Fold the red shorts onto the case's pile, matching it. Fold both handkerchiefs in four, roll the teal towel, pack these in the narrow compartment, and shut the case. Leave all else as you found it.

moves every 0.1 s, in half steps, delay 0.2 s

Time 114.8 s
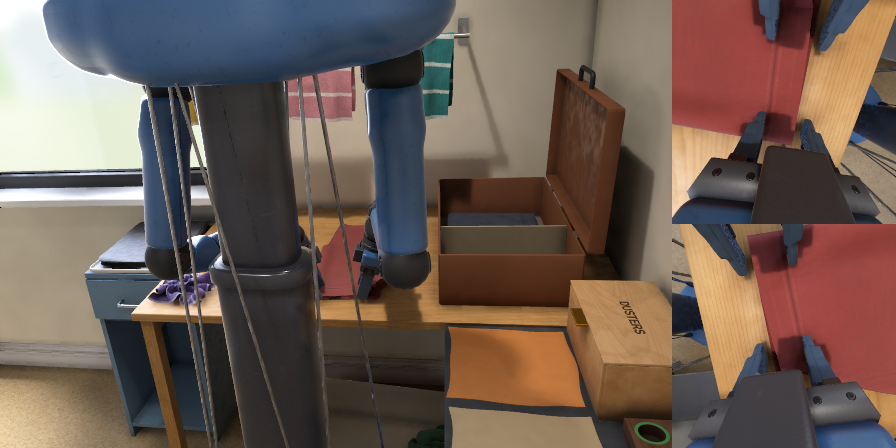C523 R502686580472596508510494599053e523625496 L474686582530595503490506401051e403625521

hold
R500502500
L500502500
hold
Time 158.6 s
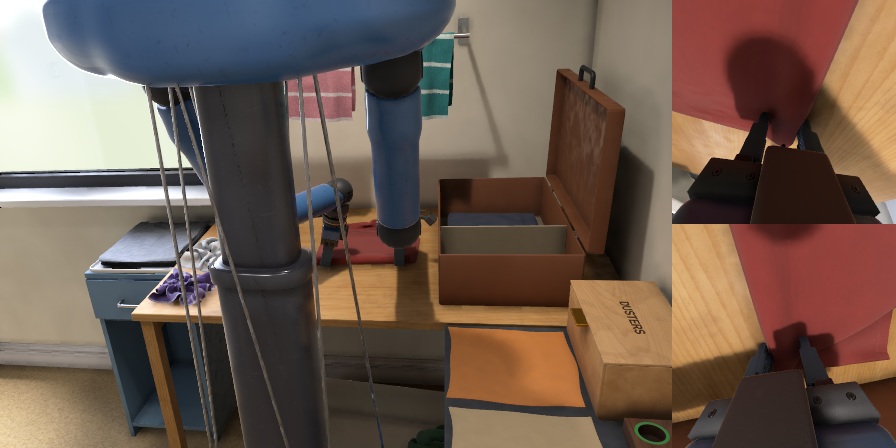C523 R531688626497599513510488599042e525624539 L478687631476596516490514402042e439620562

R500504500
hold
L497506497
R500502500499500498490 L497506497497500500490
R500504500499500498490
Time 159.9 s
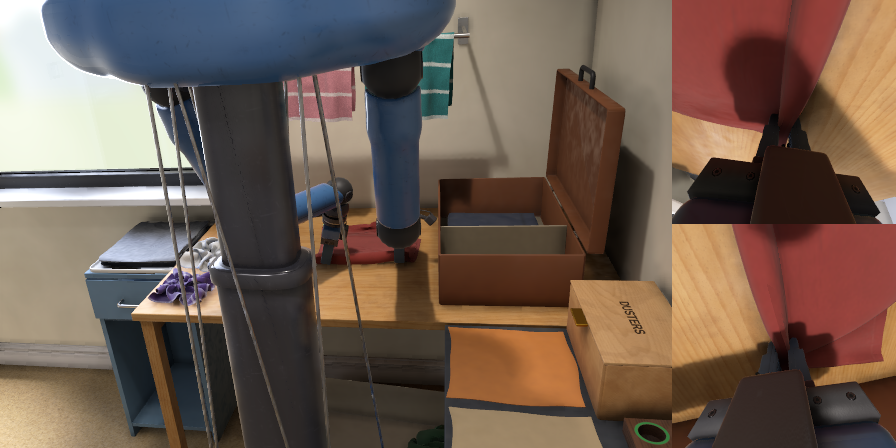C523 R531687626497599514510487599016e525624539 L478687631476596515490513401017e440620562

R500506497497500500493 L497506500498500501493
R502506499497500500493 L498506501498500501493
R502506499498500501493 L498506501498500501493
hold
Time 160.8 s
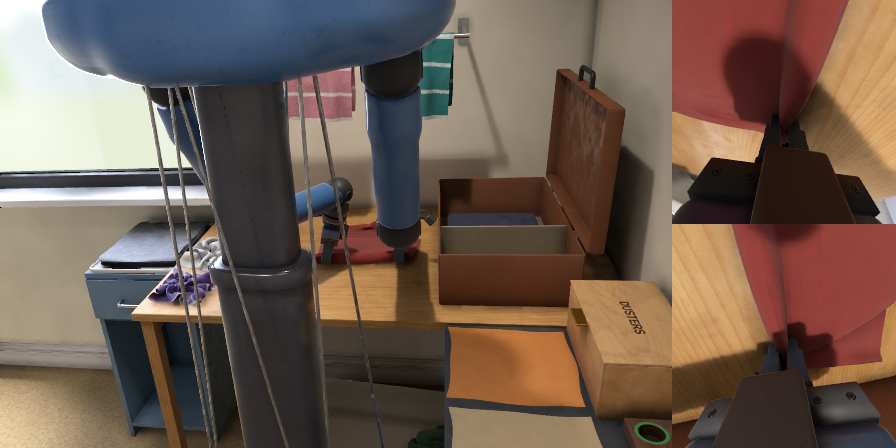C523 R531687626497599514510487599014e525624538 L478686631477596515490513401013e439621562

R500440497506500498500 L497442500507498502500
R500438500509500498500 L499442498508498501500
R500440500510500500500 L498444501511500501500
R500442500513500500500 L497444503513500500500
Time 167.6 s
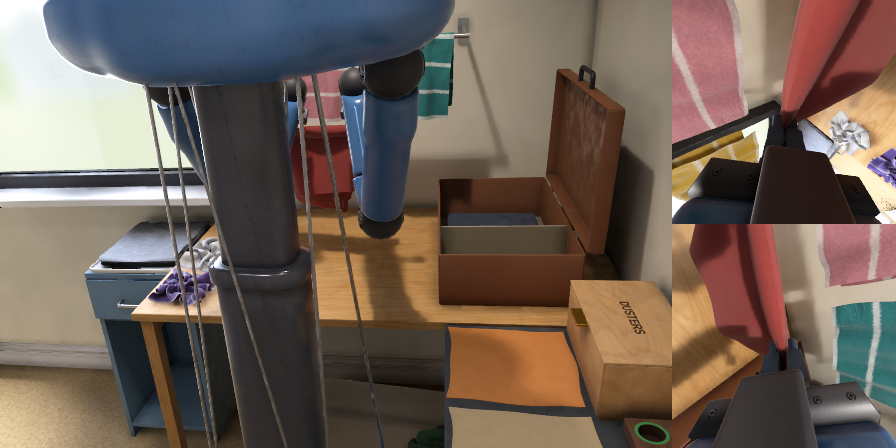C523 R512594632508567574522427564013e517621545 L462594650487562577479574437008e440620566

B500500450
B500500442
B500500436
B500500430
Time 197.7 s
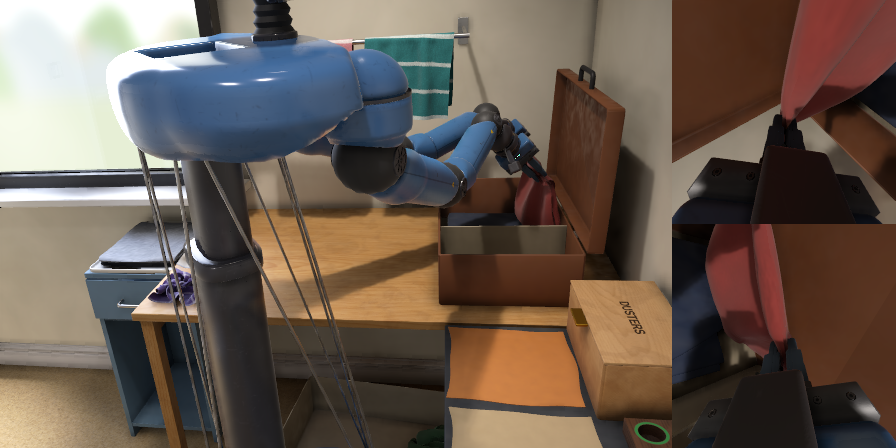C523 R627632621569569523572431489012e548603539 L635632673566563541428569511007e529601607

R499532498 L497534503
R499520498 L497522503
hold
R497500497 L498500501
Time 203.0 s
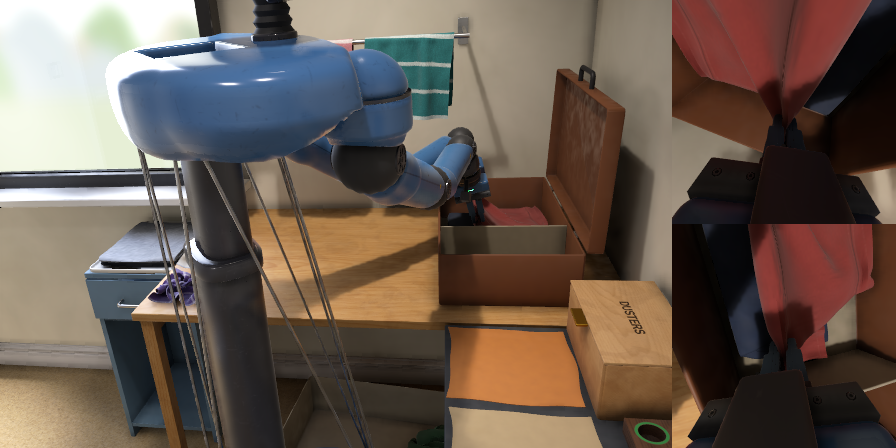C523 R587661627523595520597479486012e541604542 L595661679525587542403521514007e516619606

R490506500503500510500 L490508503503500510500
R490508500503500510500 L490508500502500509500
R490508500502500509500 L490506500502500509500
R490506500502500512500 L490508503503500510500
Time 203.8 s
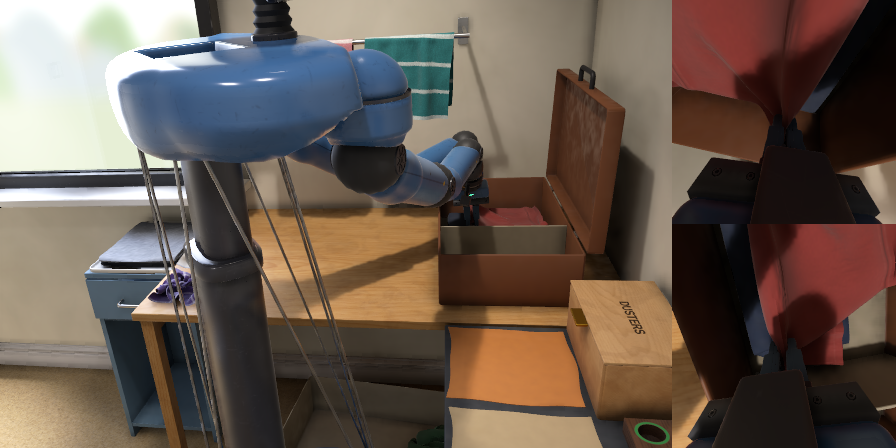C523 R583665628510597523599494485012e543603542 L590665680512589545401506515007e519616606

R490506500505500512500 L491506502505500512500
R490508500505500512500 L491506502505500512500
R490506500505500512500 L488510502505500512500
R489506499505498512500 L488508502505500512500
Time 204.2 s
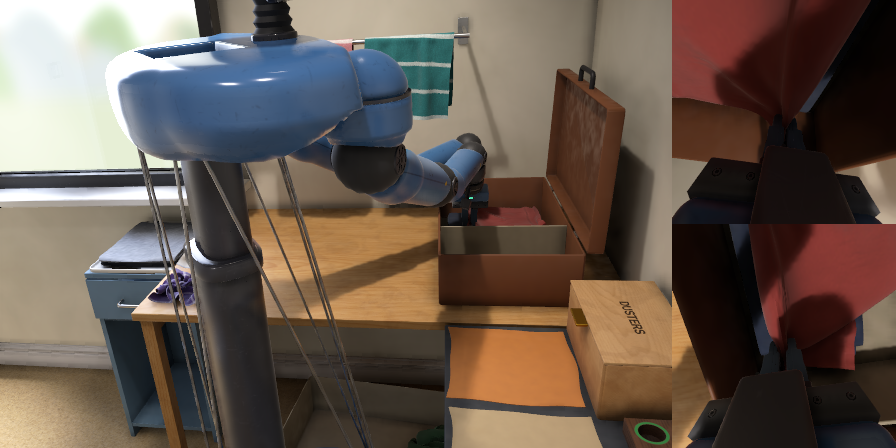C523 R580667628500596527599504485012e545602541 L588667680503588547401496515007e521614607

R489508499505498512500 L488508502505500512500
R490508500505500512500 L490506503505500512500
R492506499503500510500 L490506503503500510500
R494504499501500507500 L494504502502500506500
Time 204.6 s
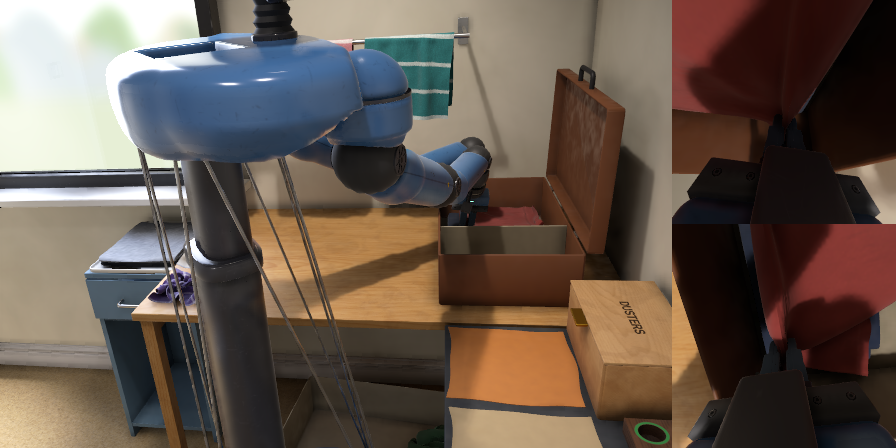C523 R578669629493595530598512485012e546602541 L586669680497587549402488515007e522611607

hold
R499498498
hold
hold
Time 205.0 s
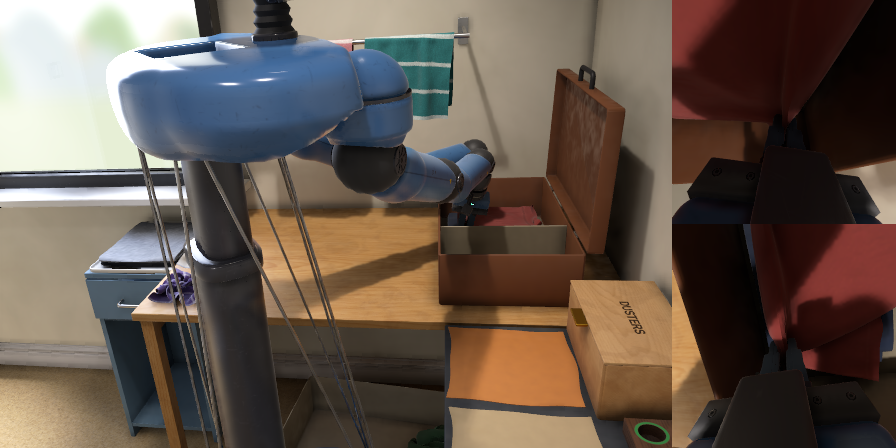C523 R578670629489595530598516485012e547601541 L585670680494587549402484515007e523610607

R502500499500500500518 L497500503501500502523
hold
R499498498
L498498501
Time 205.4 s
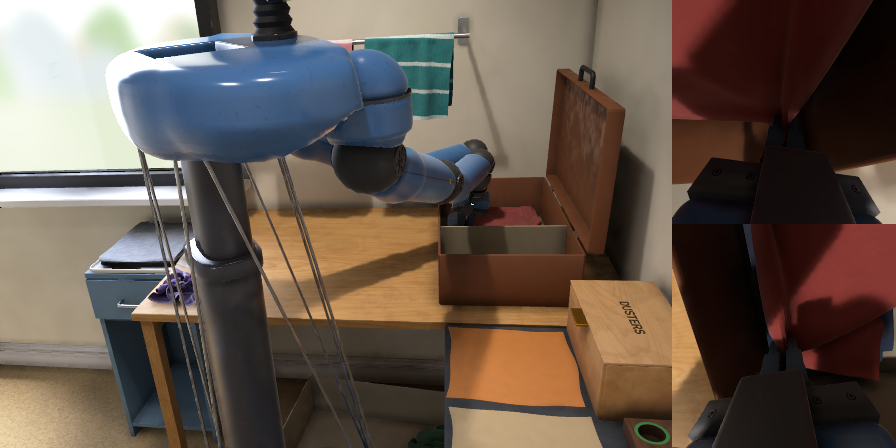C523 R578670629489595531598516485012e547600541 L585670680493587549402484515007e523610607

hold
hold
R500498500500500500520 L500500500500500500520
hold
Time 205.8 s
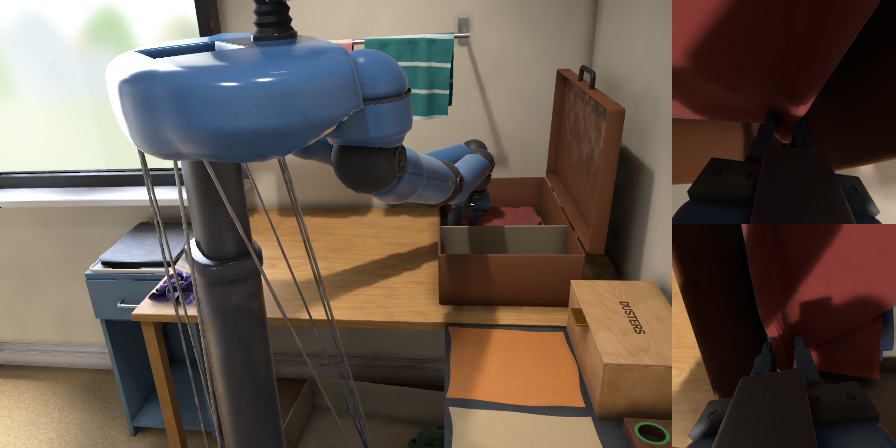C523 R577670629489595530598516485030e547601541 L585670681493586550402484515030e523610607

hold
R500500500
hold
R500496500 L500496500
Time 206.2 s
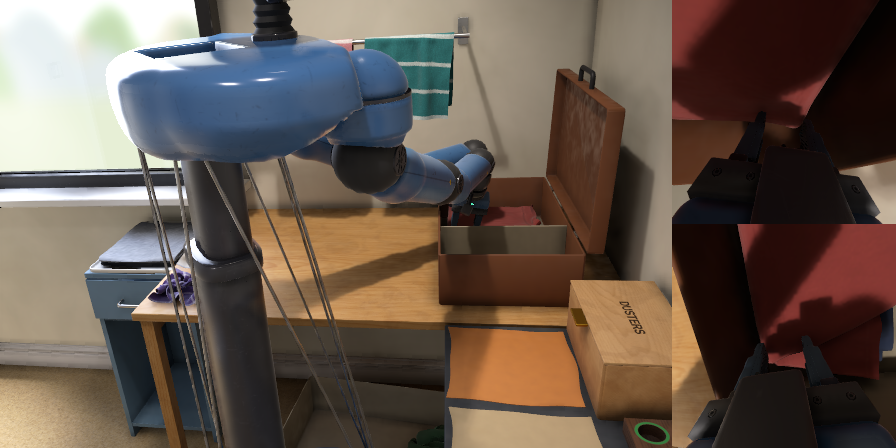C523 R578670629489595530598516485050e547601541 L585670681493586550402484515050e523610607

R500492500 L500494500
R499490498 L499490498
R499490498 L499488498
R500490500 L499488498
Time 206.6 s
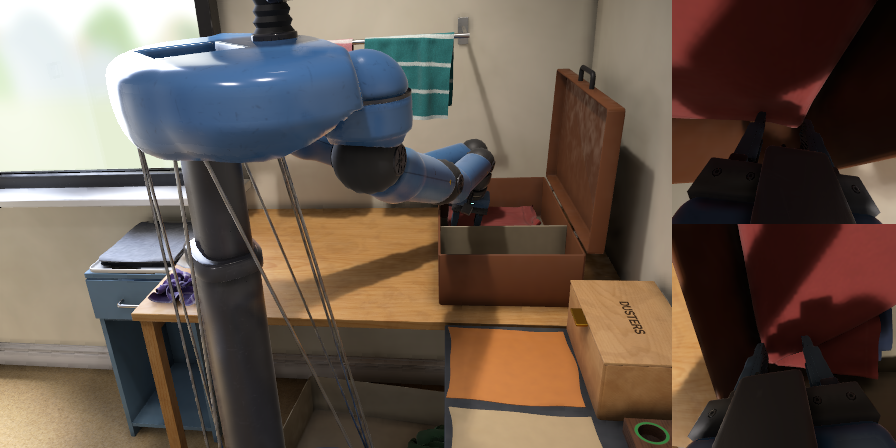C523 R578669629489595531598516485050e547602541 L585669681493586550402484515050e523610607

R500488500 L500488500
R499488498 L500488500
R499488498 L500488500
R500488500 L499488498
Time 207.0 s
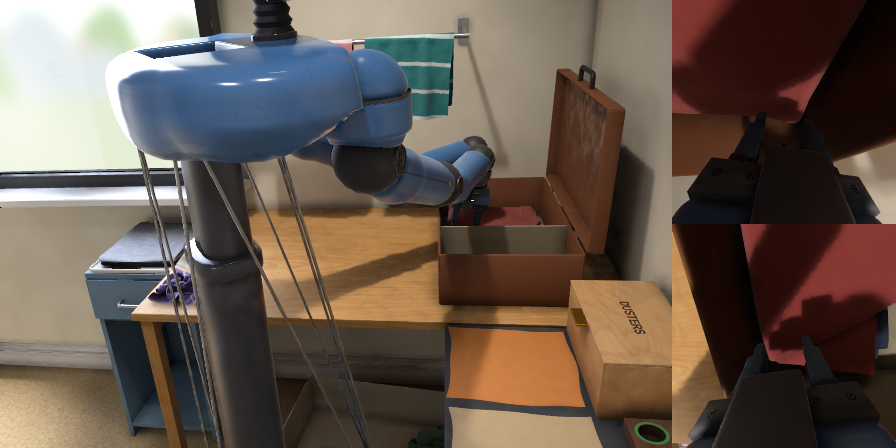C523 R578666629489595530598516485050e547603540 L585666681493586550402484515050e523611607

R500488500 L499488498
R500488500 L500488500
R500488500 L500488500
R500486500 L500488500
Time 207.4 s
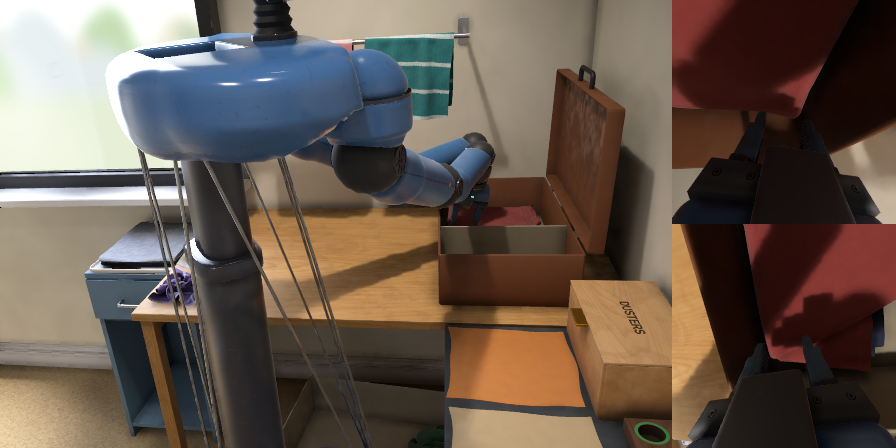C523 R577664628489595530598516485050e546603540 L585664680493586550402484515050e523611607

R499488498 L500488500
R499488498 L500488500
R500488500 L500488500
R500490500 L499488498
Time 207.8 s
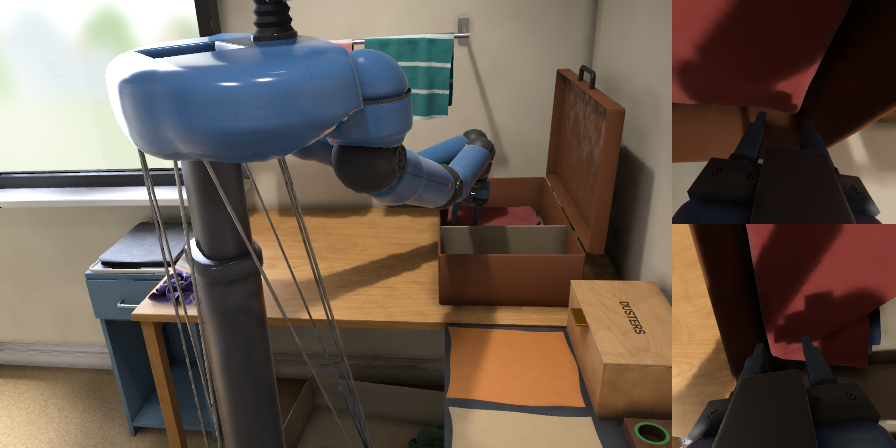C523 R577661628489595531598516485050e546604540 L585661681493586550402484515050e523611607

hold
hold
hold
hold
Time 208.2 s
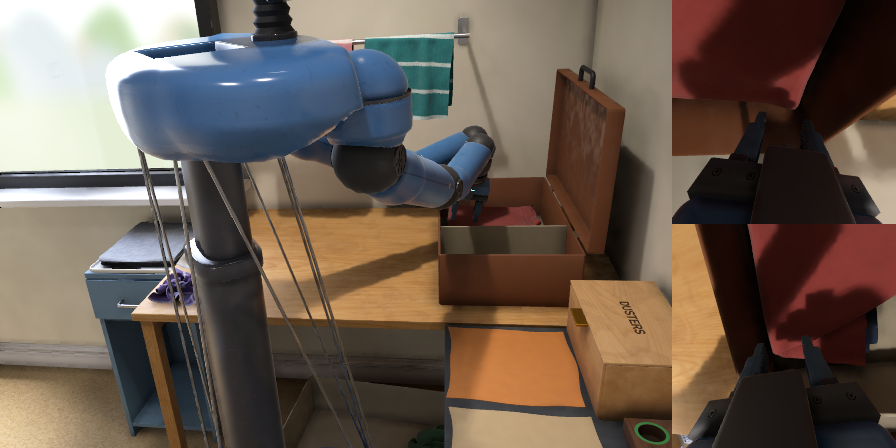C523 R578660629489595530598516485050e546603540 L585660680493586550402484515050e523611607

hold
L500498500
L502498499
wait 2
R505482481494498489495 L498482486496500495495
R509466464486498480491 L496466470491500492491
R507462455482498478500 L494460461489500493500
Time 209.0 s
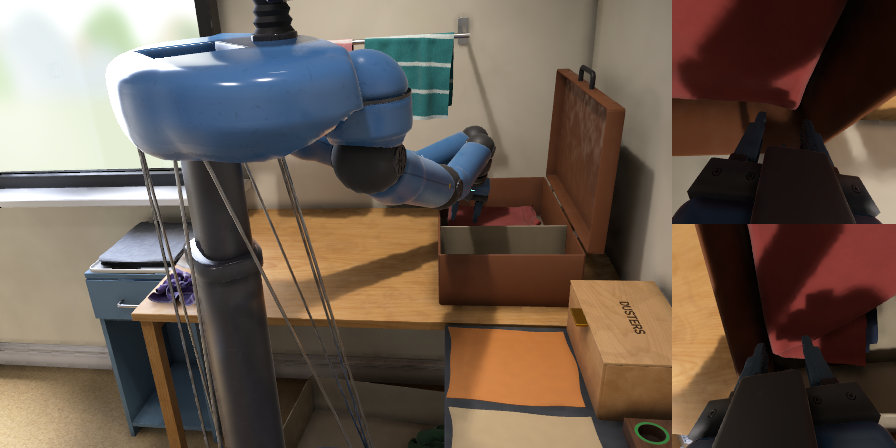C523 R578659628490595530598515485050e546605539 L585659680493587549402484515050e522612606

R509460454482498478486 L497460461489500493488
R512464451482498478500 L498466460488500492500
R515470449482498478500 L500472456487500490500
R521480444483498480500 L502480446483500488500
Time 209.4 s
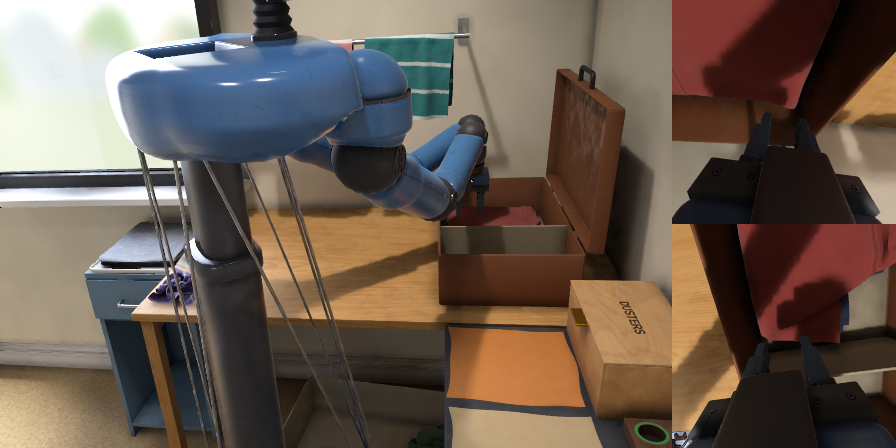C523 R580651619506598518599496486036e542611537 L585651672499591542402492516036e520617604

R524488438483498480500 L505488437479500484500
R526492434485498482500 L507494430476500484500
R529496432485498482500 L508498426475500482500
R531500430485500482500 L508500426473500480500
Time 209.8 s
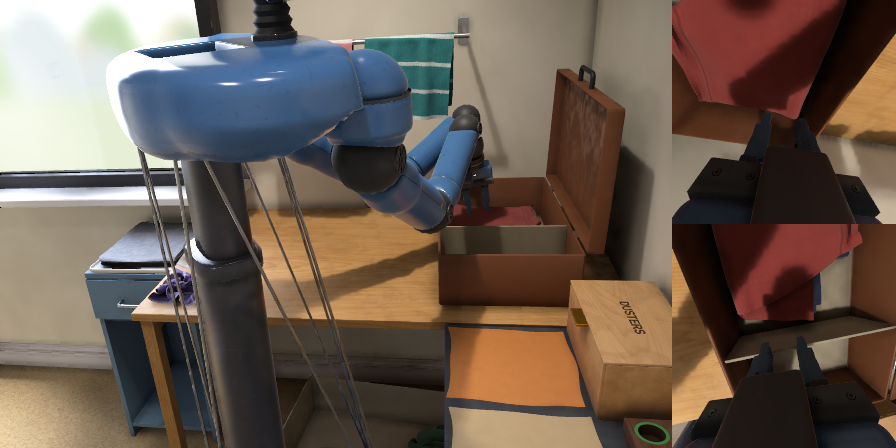C523 R585647606521598507597480489036e540618533 L585647659509595530401505516036e517621601

R529500432485500482500 L508500426473502480500
R529498432485498482500 L508498426475502482500
R529498432485498482500 L507498424475500482500
R528498430486498483500 L509498423473500480500
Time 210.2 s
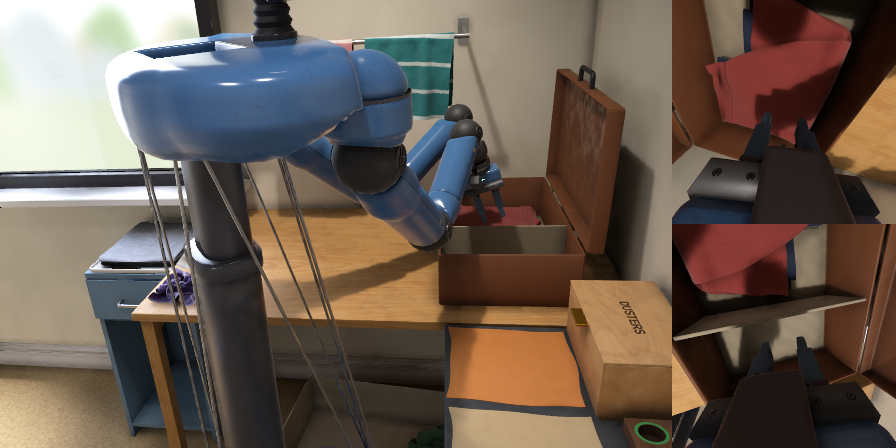C523 R592646591534594497594465493036e538625527 L588647643524597511404522515036e513627598

R529498432486500483500 L510496424473500480500
R529496432485500482500 L508496426473500480500
R529496432485498482500 L508496426473502480500
R529498432485498482500 L508496426475502482500
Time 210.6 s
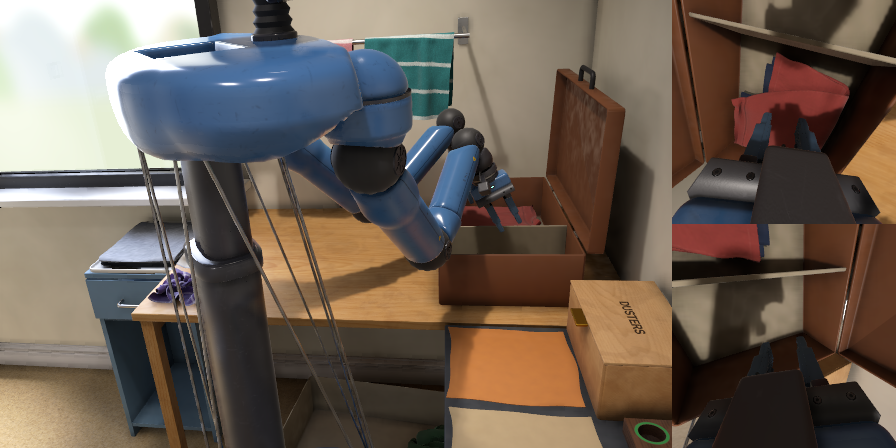C523 R598646576547588488588453498036e537632520 L590646626538592493408538509036e508633594

R526498437486498483500 L508496431476500484500
R516498460491500489500 L504496458484500490500
R505498488 L501498486
hold
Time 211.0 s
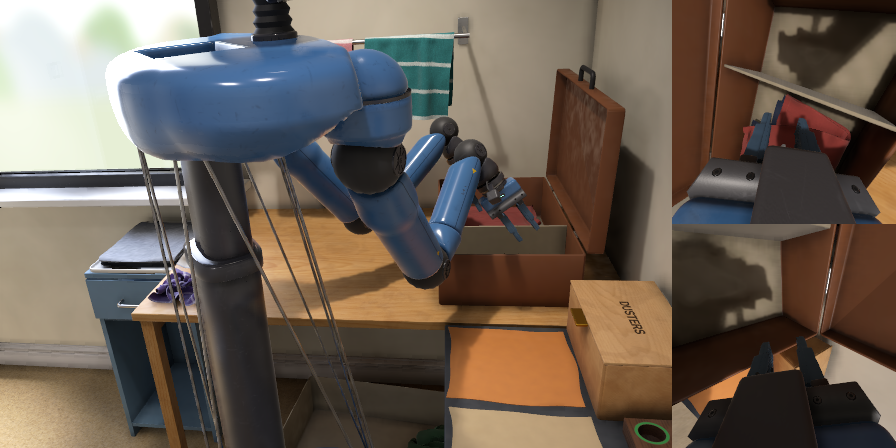C523 R604645562558579480581442505036e535638513 L591645611549584477414551501036e504638590

hold
hold
hold
hold
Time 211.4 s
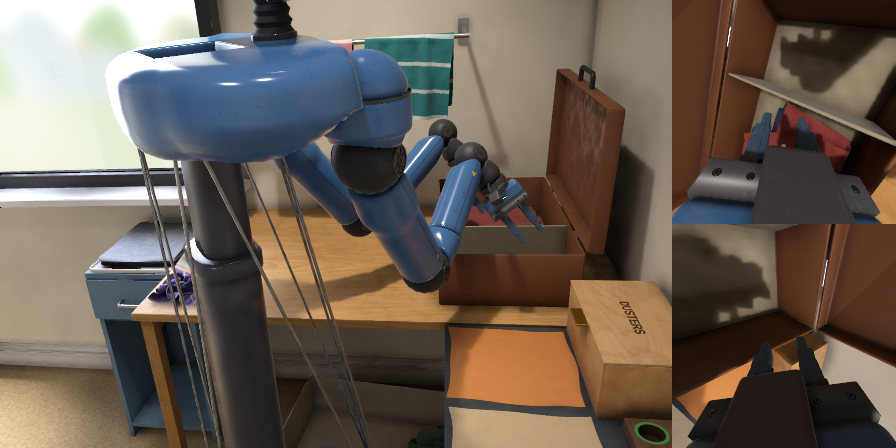C523 R605645562558579479581441505036e535638513 L592645610549583475414551501036e504638590

R499498498
hold
hold
hold
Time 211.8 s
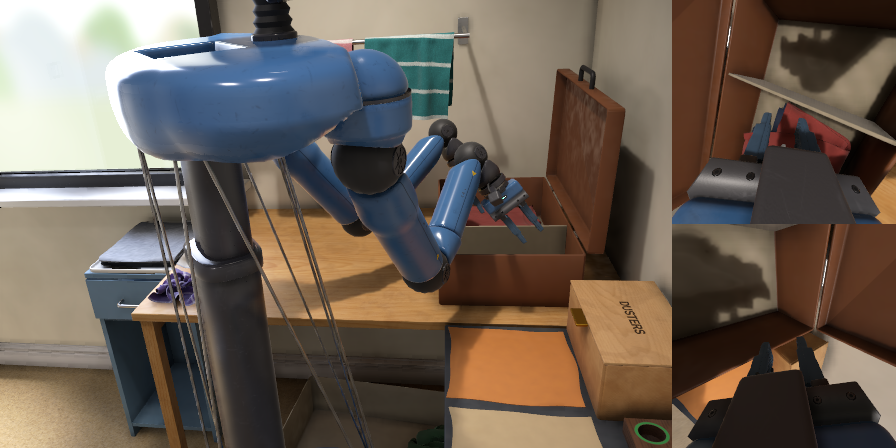C523 R605645561558579479581441505036e535638513 L592645610549583475414551501036e504638590

B499501506
B497503518
B495505531
R497498503 L494498502499500498500 B494507543
B493509553
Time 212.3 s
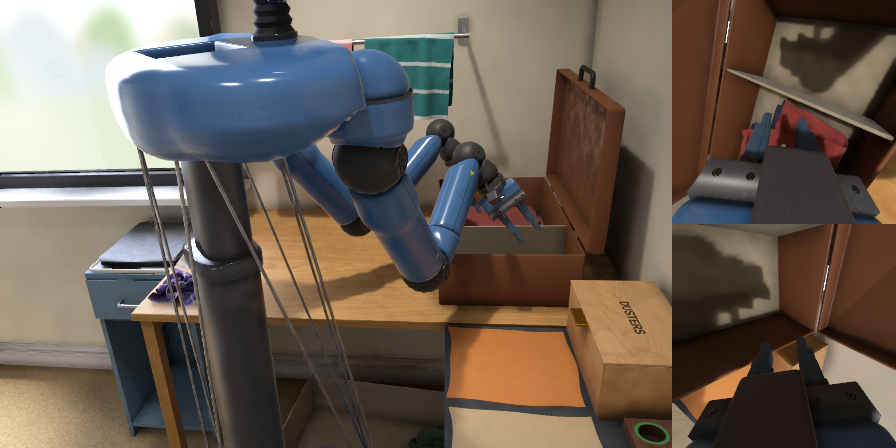C523 R602645566559579482581442508036e533638517 L587645615550584477414551498036e498638592

B491510562
L500500500 B489510568
B489510572
B489511574
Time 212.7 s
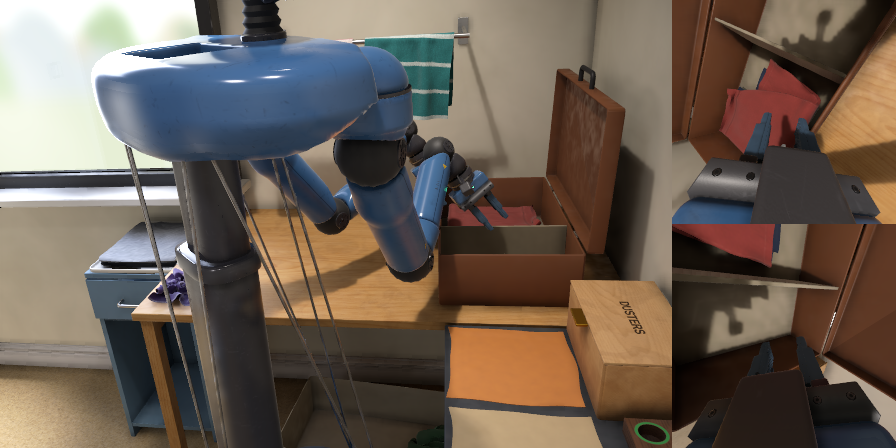C523 R584646591561579492578442522036e524638531 L561645636554583486416551483036e476638598

B489511574
B489511571
B490510567
B492509559
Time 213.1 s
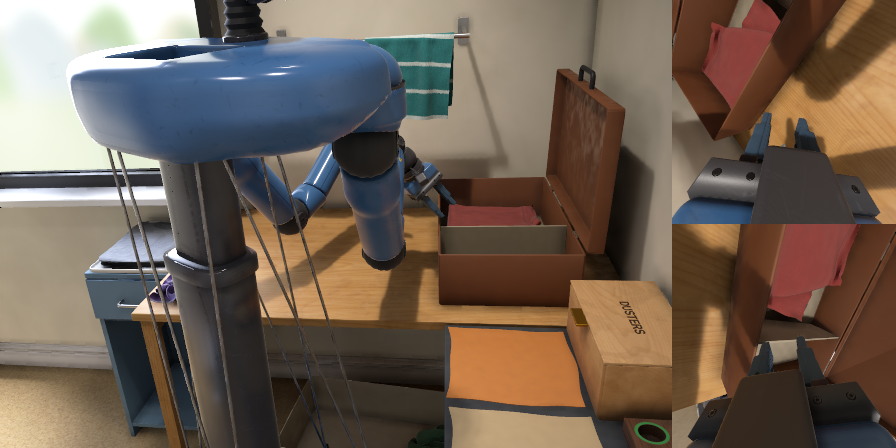C523 R555645617562579506571442539036e511638545 L523645656556583498422551464036e448638600

B493507549
B495506539
B496504527
B498502514
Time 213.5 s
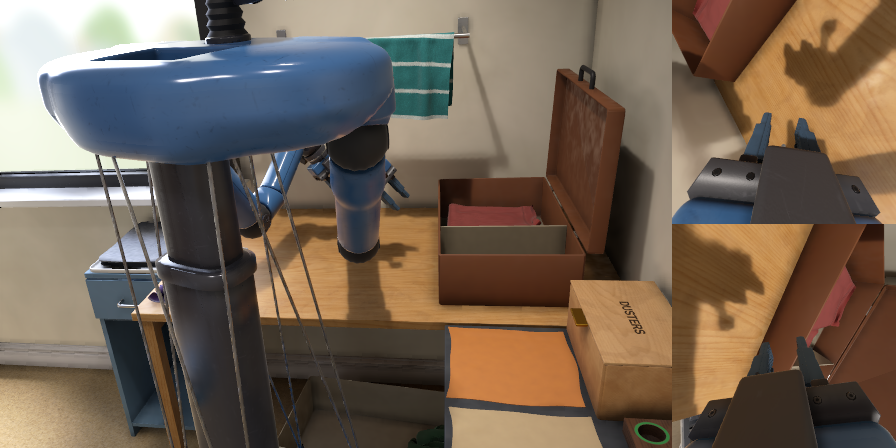C523 R530645632560579516563441550036e499638554 L491645665555583508429552451036e429638598

B500501507
B501503512
B500506525
B499509538
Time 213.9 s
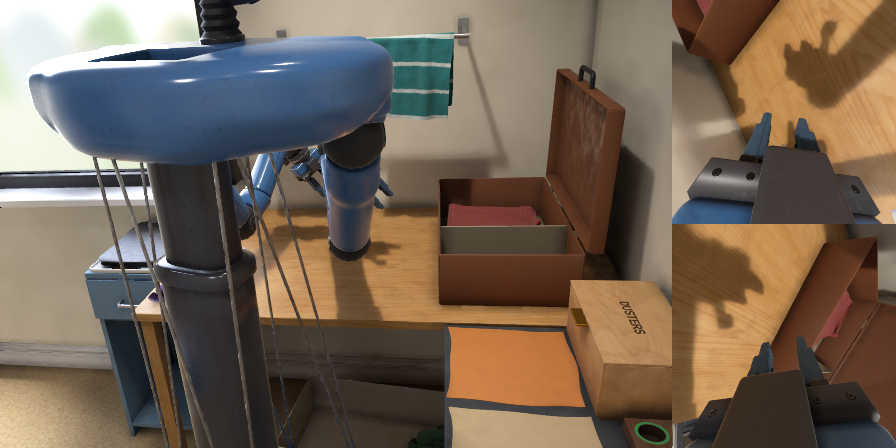C523 R523645636559579519561441553036e496638556 L483645666555583510432552448036e425638597

B500511550
B500513559
B499515566
B499516571
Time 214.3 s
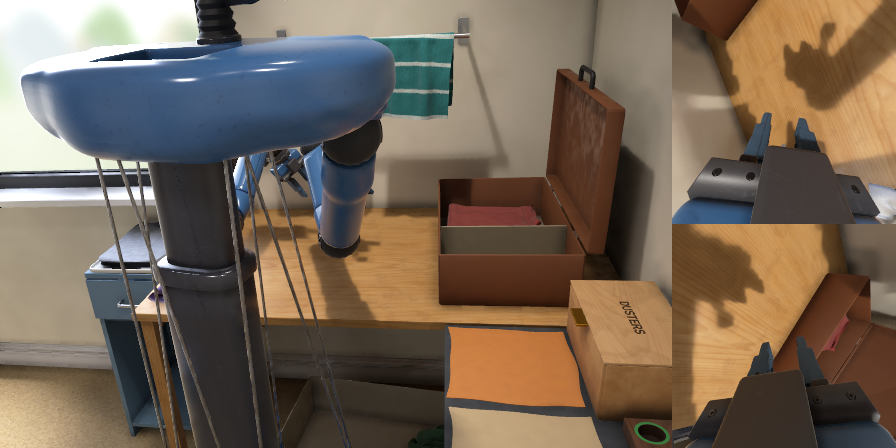C523 R502645646556579526554442561036e485638564 L459645672553583517439551440036e408638595

B499516573
B499516574
B499515571
B500514566
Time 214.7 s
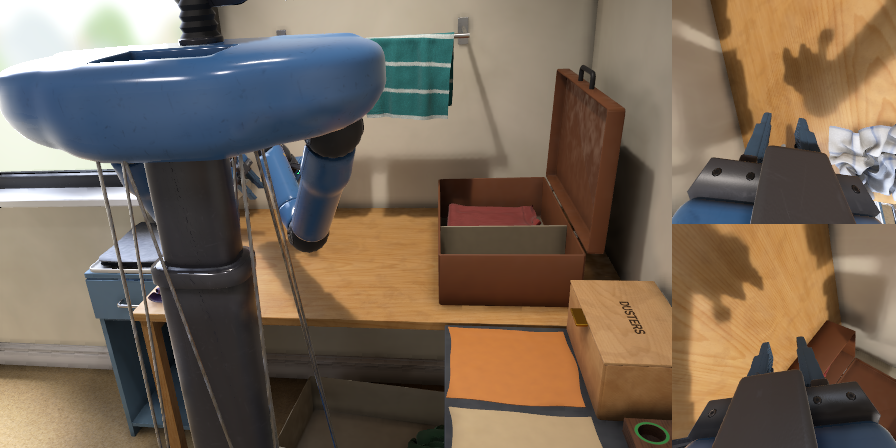C523 R459645658548579539537442572036e464638574 L410645672547583530455551427036e382638586

B500513558
B500511549
B500508538
B500505526
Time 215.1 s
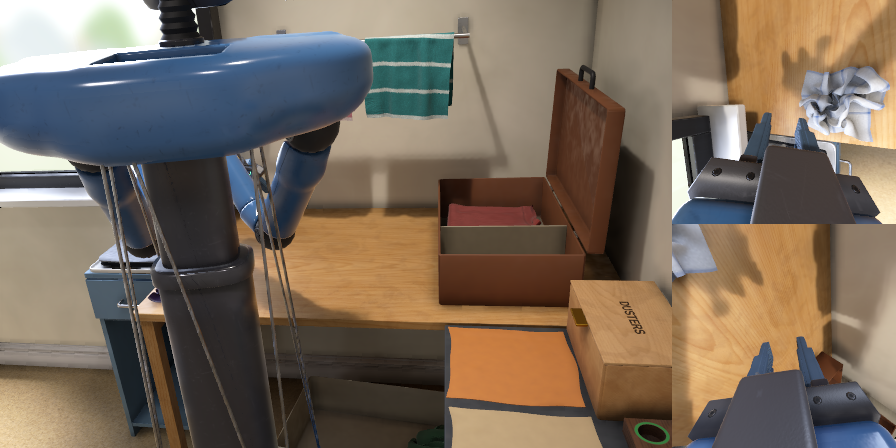C523 R429645660541579546525441577036e446638578 L378645666542583537468551420036e364638576

B500502513
hold
hold
hold
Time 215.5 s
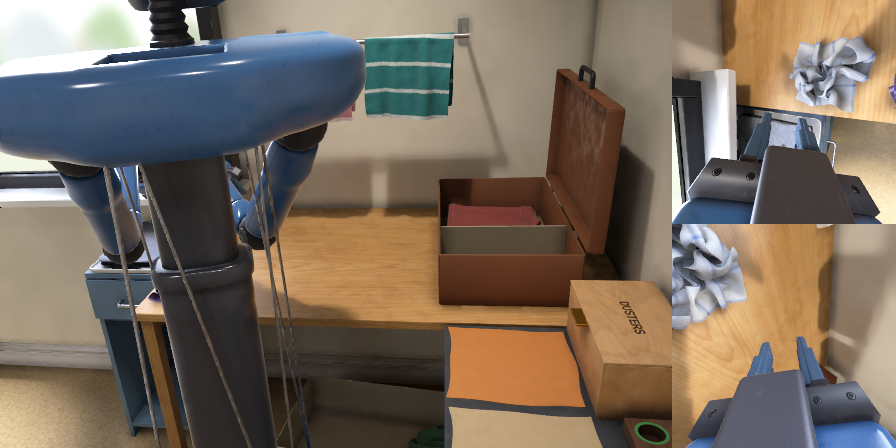C523 R417645660538579549520441579036e442638579 L366645662539583540474552418036e359638572

hold
hold
R497516503491502505500 L504516505493502504500
R496534508481504508500 L510534512485504510500
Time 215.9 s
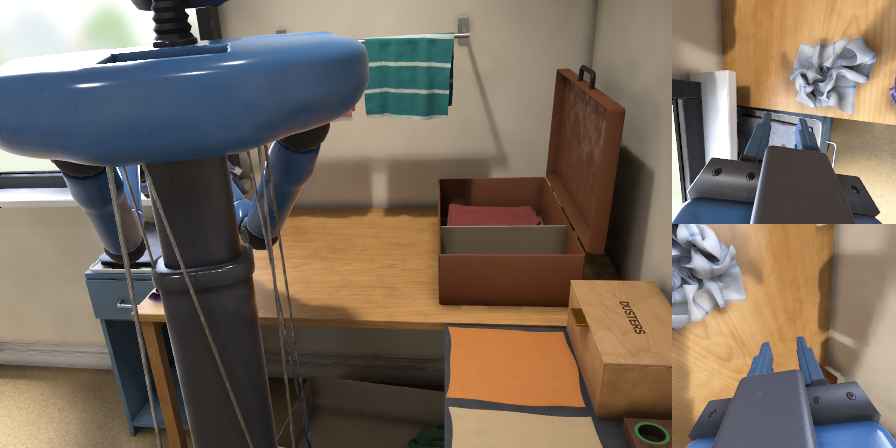C523 R417645660538579549520442579036e442638579 L367645662539583540473551418036e359638572

R495542512476504509500 L514540517482506513500
R495540512478504511500 L514540517482506513500
R493538511479506509500 L511538514483504511500
R494538508479504509500 L512536511483504511500
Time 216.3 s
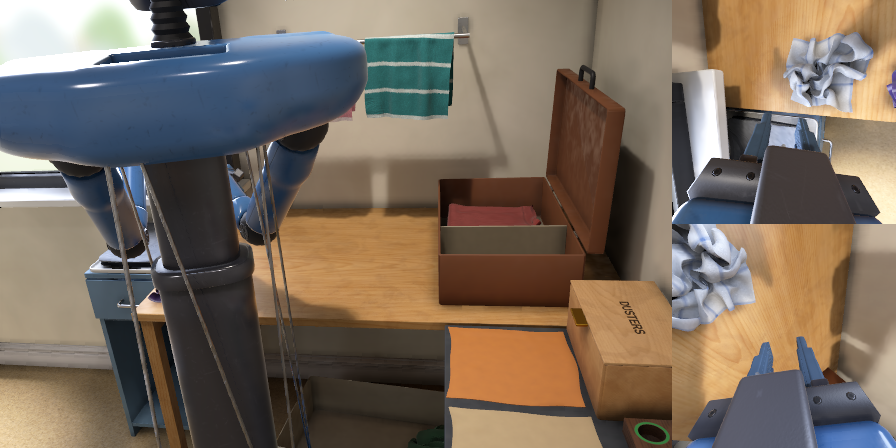C523 R416654662533588535526456586036e442634584 L369654665533590527466538414036e362634578

R494538508478504511500 L512536511483504511500
R492538509478504511500 L513538515483506511500
R493538511478504511500 L511538517482506513500
R493536511478504511500 L510538515482504513500
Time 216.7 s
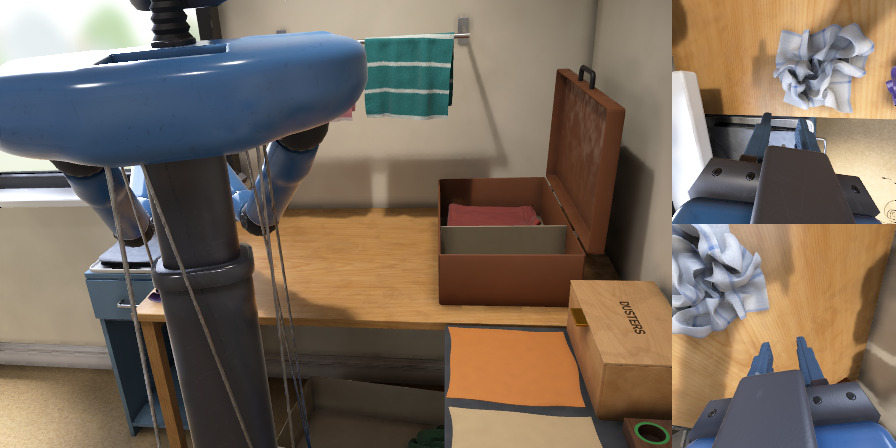C523 R415661664529594520531471590036e442630590 L371661668527595516462526411036e364629584

R493536511479506509500 L511536514483504511500
R492536509479504509500 L511536514483504511500
R492536509478504511500 L511536514483504511500
R494532508479504509500 L510534512485506510500
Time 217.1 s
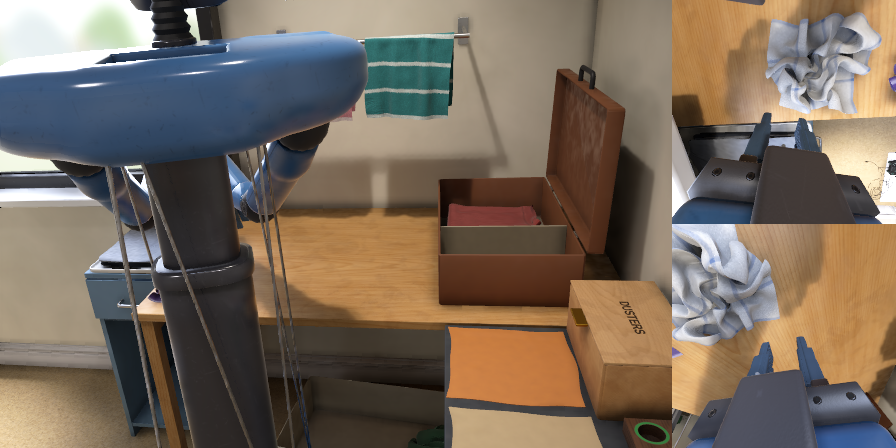C523 R413671666522598501536491593036e441623598 L374671672518598499456507410036e368620593

R497520505489502506500 L506520508491504508500
R498506501 L501506502497500503500
L500498497
R499496498500500500500
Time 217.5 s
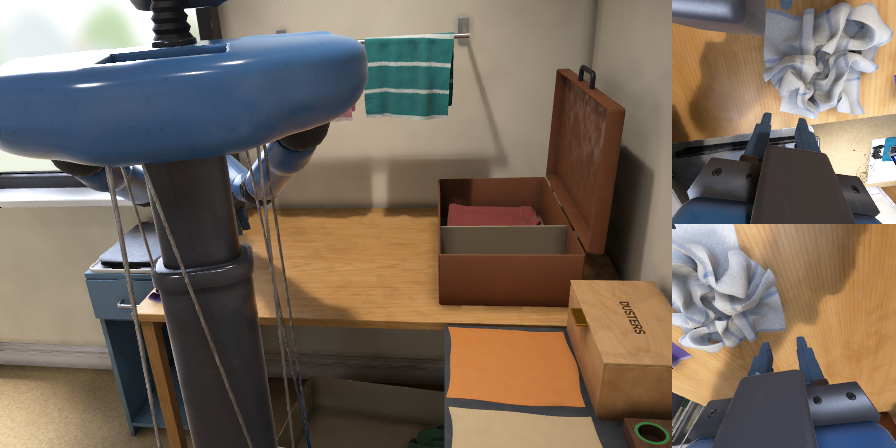C523 R412676668517598491538502592036e441618603 L376676674513599491454498411036e370610599

hold
hold
hold
hold
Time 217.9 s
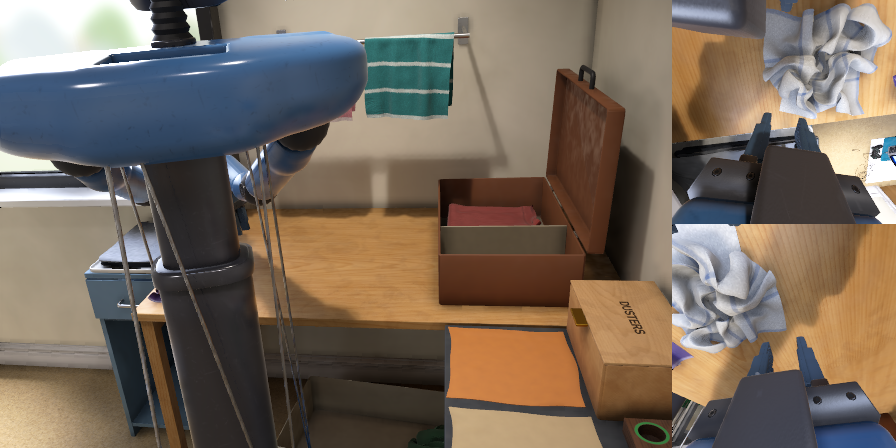C523 R412675668517598491538502592036e441617603 L376675673513599491454498411036e369611599

R497506497504500507500 L502506496501500502500
R496514495506500513500 L503514495503500503500
R497518497507502515500 L506518495502500506500
R497516500507502515500 L505516496502498506500
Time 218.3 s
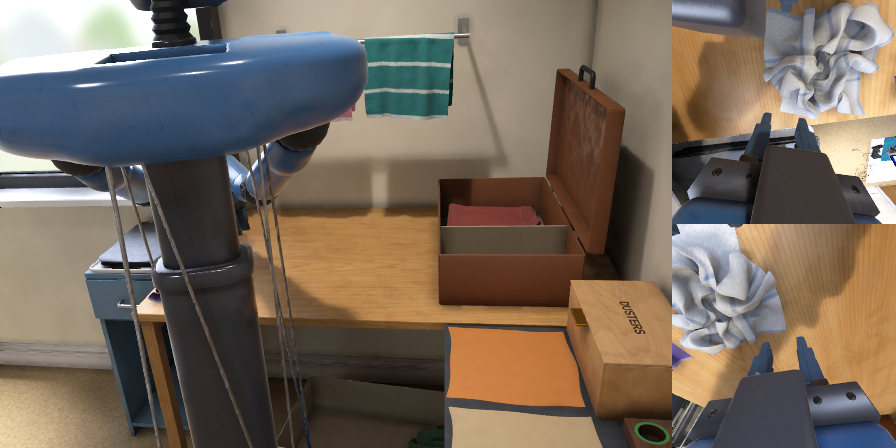C523 R411677667513599493538502592036e443621601 L376676673513599492454499411036e370612598

R496518498506500516500 L503516495502498506500
R496516498506500516500 L503516495504500505500
R496516498508500516500 L503518495504500505500
R496516498507500515500 L505518496502500506500
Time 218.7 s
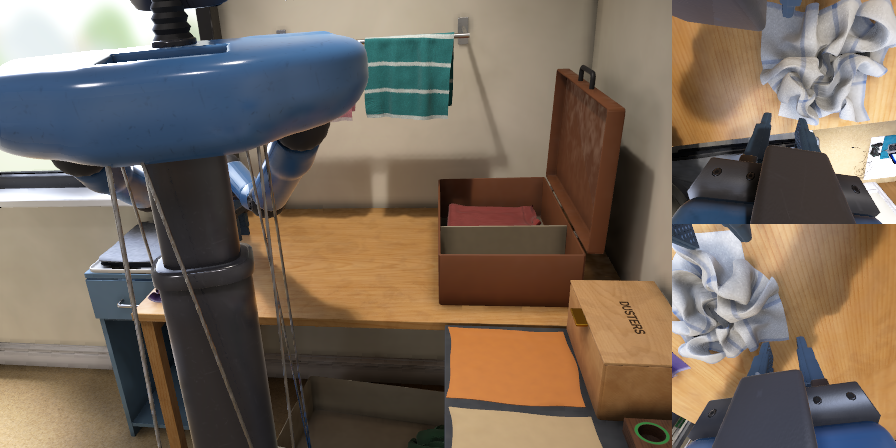C523 R411680667502600497538502592036e447627597 L377680672508599494455498411036e372616596

R497524497503500510500 L506524495
R500528500 L506526498
R502520499 L502518499
L498506501
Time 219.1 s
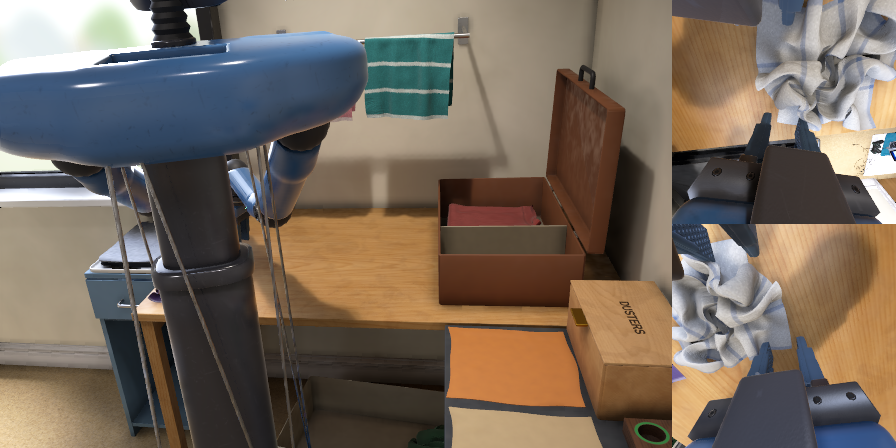C523 R410685667493600501538502592036e450631595 L378685671505600495455498411036e373617595

hold
hold
R500498500
hold
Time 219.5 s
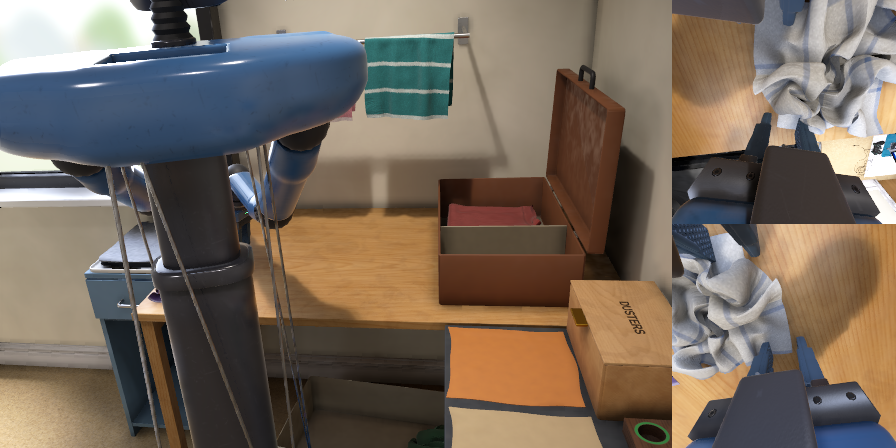C523 R410687667493600501538502592036e450631594 L378687671505600495455498411036e373616595

hold
R498498501
hold
hold
hold
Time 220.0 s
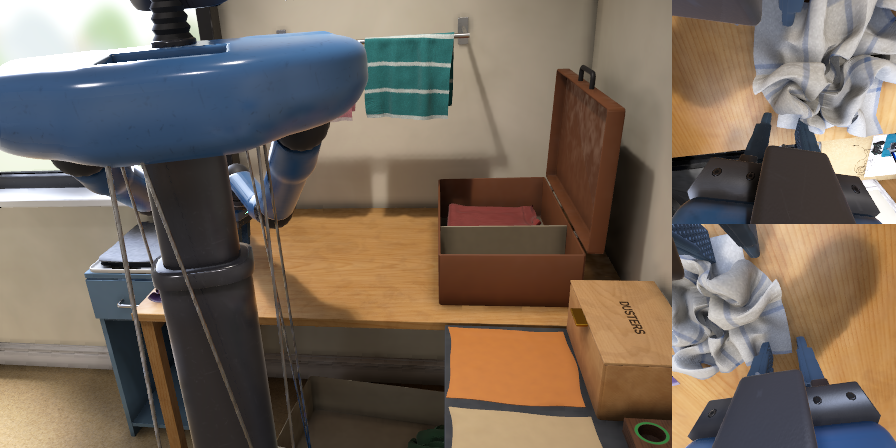C523 R410687667493600501538502592036e450630595 L378687671505600495455498411036e373616595

R500502500 L502500499
L502502499
R500502500 L500504500
R500502500 L500506500
R500502500 L500504500
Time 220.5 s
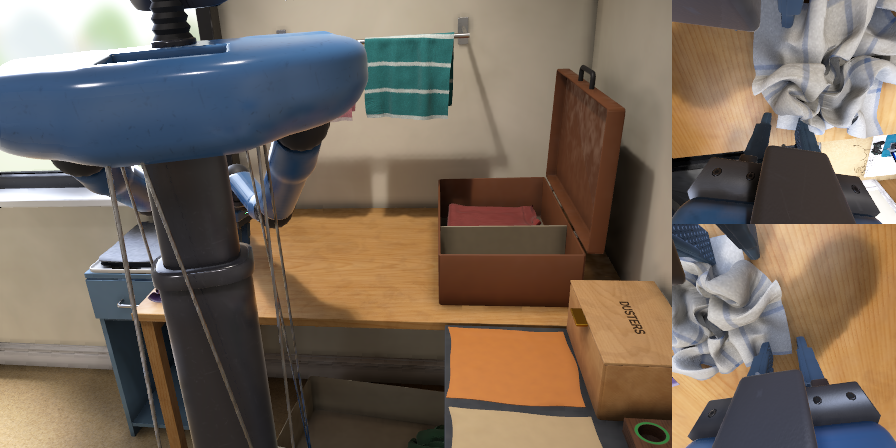C523 R410687667493600501538502592036e450630595 L378687671505600495455498411036e373616595

R500502500 L500502500
R500502500 L500502500
R499502498
R500502497
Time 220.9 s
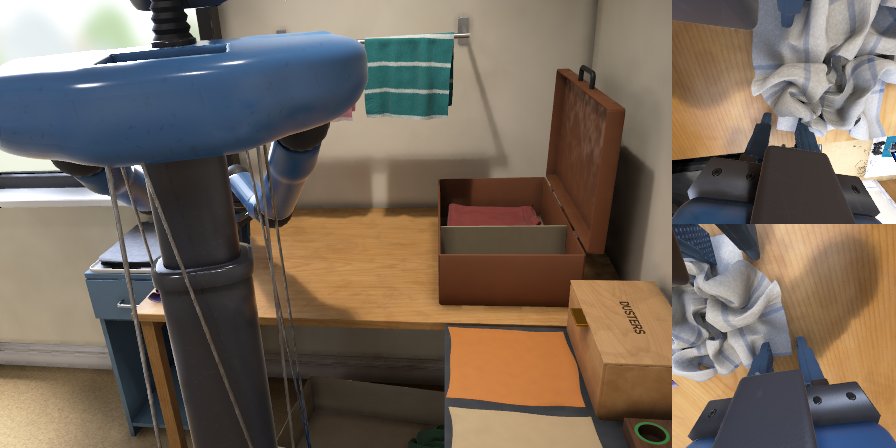C523 R410688667493600501538502592036e450630595 L378688671505600495455498411036e373616596

L502500499
hold
hold
hold
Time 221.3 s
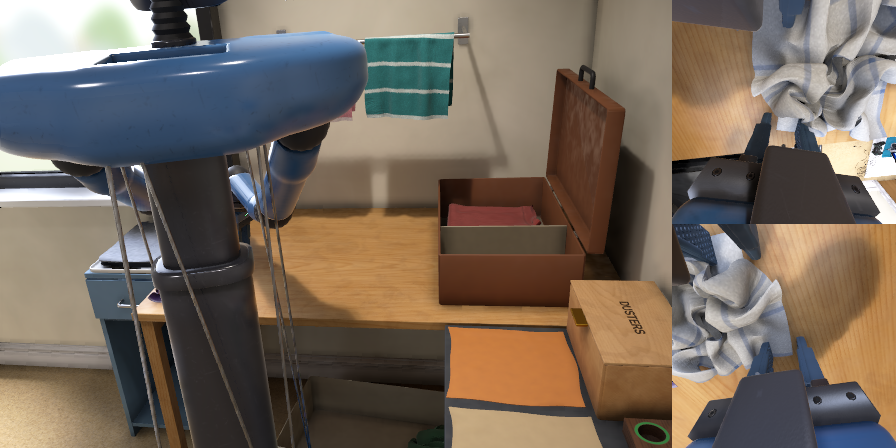C523 R410688667493600501538502592036e450631595 L378689671505600495455498411036e373616595

R500500500 L499500498
R500502500 L499502498
L500504500
R500500500
R500502500 L500504500
hold
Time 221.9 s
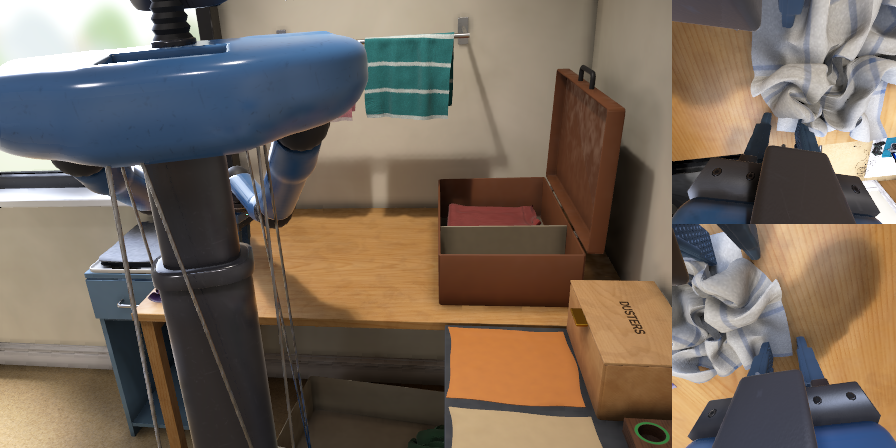C523 R410688667493600501538502592036e450630595 L378689671505600495455498411036e373616596

R498504501
hold
hold
hold
